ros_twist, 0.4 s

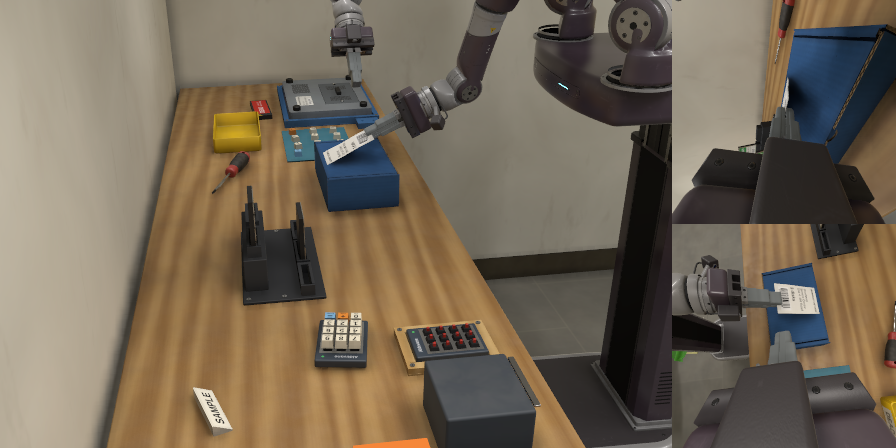R 526 -209 1032, -2 67 -74, 100 5 1, 0. L 508 -95 946, 90 3 -43, -43 0 -90, 0. Base. Camera 723 1479 1496, -8 -90 -44, -100 10 -2

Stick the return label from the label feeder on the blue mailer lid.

right_twist: {linear: {x: 0.000, y: 0.000, z: 0.000}, angular: {x: 0.00, y: 0.00, z: 0.00}}
right_gripper: {position: 0.000}
left_twist: {linear: {x: -0.031, y: -0.001, z: -0.062}, angular: {x: 0.00, y: 0.00, z: 0.00}}
left_gripper: {position: 0.000}
cmd_vel: {linear: {x: 0.000, y: 0.000}, angular: {z: 0.000}}
